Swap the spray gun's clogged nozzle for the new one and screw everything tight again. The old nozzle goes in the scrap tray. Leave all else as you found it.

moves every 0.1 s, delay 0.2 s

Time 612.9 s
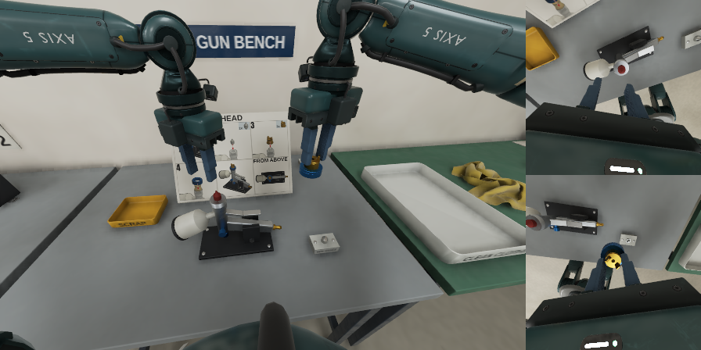C536 R528544326499600500590501543027e592510293 L470554324500600499586500450042e403497289

R551492501500517499500e529503476 L500507500500500500497
R552493502500518499500e526501475 L499504500
R552493502500518500500e524498472
R552493501500518500500e521500474 L500500500
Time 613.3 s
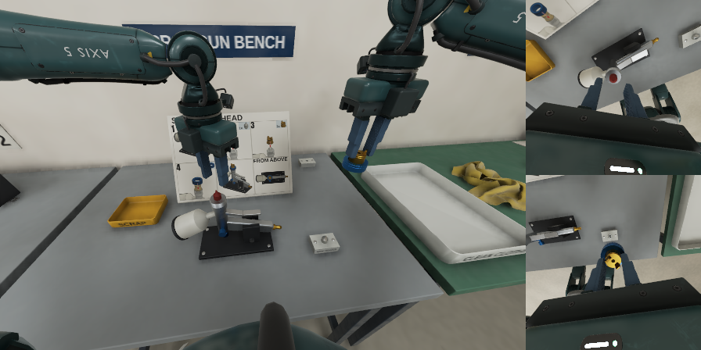C536 R550541327499600500598501518027e606509282 L474557326500600500584500445039e407498292

R550493501500517499500e518503478
R548493501500516499500e514500479
R542494501500514500500e511499482
R534495501500512500500e508501487
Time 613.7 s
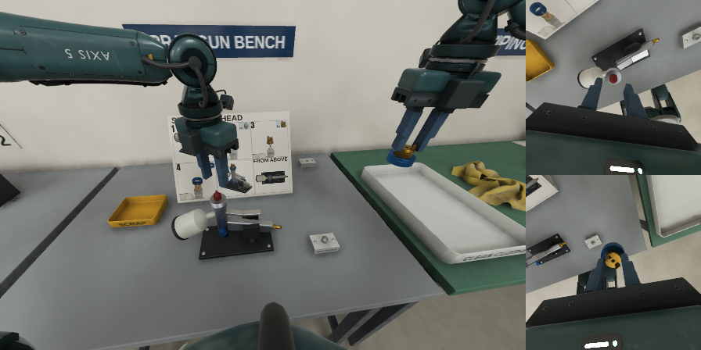C536 R573538327499600501600501491027e616509271 L474558326500600500584500445039e407498292

R524497501500508499500
R515498501500505499500
R507498500
R502499500500501500500
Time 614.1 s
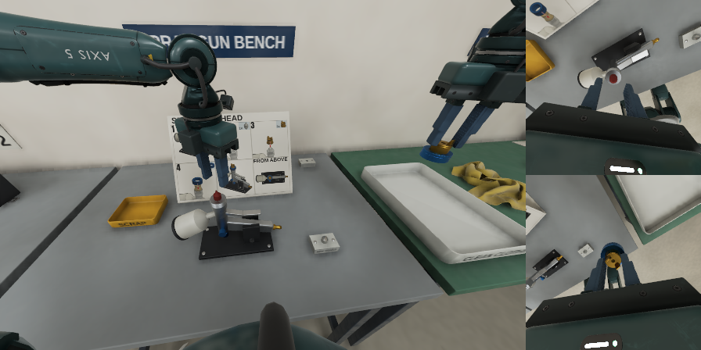C536 R588536327500600500597501474027e619509265 L474558326500600500584500445039e407498292

hold
hold
hold
L500507498500503499497
L499514497500505499500
